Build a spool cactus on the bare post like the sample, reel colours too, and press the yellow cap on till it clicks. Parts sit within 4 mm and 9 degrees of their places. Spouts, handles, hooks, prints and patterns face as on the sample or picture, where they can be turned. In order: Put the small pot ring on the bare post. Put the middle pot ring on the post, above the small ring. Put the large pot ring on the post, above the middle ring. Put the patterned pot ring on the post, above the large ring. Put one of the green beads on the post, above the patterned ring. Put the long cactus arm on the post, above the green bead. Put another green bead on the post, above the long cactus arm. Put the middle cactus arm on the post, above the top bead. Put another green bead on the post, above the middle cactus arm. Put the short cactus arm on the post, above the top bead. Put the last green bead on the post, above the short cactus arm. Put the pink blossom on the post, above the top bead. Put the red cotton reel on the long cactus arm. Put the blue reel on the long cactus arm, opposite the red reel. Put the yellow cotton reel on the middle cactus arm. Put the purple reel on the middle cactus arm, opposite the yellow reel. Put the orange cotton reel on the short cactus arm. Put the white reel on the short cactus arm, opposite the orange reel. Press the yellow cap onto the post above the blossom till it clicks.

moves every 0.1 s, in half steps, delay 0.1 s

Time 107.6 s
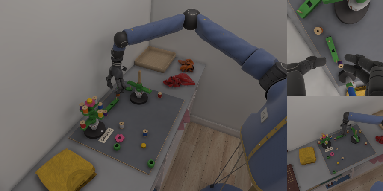C540 R461716509492598483571494429046t500465659i515534660m485533660e575604549

R483546483518470493500
R485546483518470493500e434506427
R487546483517472495500
R490544486515476497500
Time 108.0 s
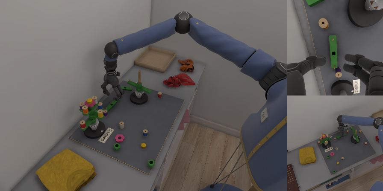C540 R457728506500600496586497449046t500465659i515534660m485533660e559604531

R497534493508486499500
R500520498
R502508498
hold
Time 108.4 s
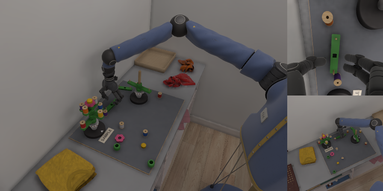C540 R456734506501600499589499455046t500465659i515534660m485533660e556607528

hold
hold
hold
hold
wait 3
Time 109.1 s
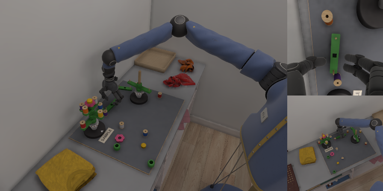C540 R456734505501600499589499455046t500465659i515534660m485533660e556607528

hold
R502498498
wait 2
R502496498
Rt500503500i500496500m500496500
R502504498t500504500i500495500
R502512498m500495500
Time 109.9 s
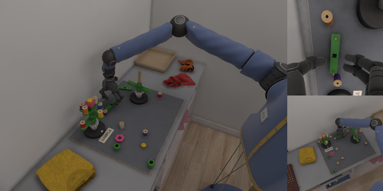C540 R456734505501600499589499455043t500466659i515532660m485531660e556607528

R502518500t500505500i500495500m500496500
R502520500t500502500i500499500m500499500e489534496
R502520500t500503499i500498500m500499500e490538498
R502518498500502500500t500499500i500500501e492534499
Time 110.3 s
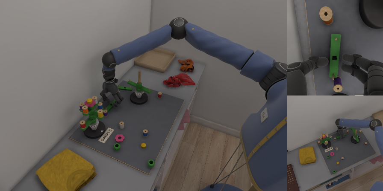C540 R456739506501600499589499455035t500470659i515528660m485528660e556610528

R502514498t500501500i500498500m500498500e494528499
R502510498
R500504498m500499500
Rt500499500m500501501
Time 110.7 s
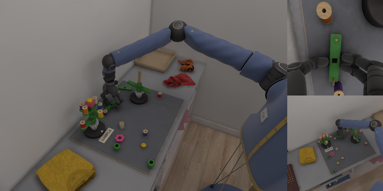C540 R456742506501600499589498454032t500471658i515526660m485526659e555615529

Rt500502499i500498499m500499500
Rt500501500i500500501m500500501
Rt500504500i500496500m500496500
Rt500504500i500496500m500495500
Rt500504501i500495500m500495500
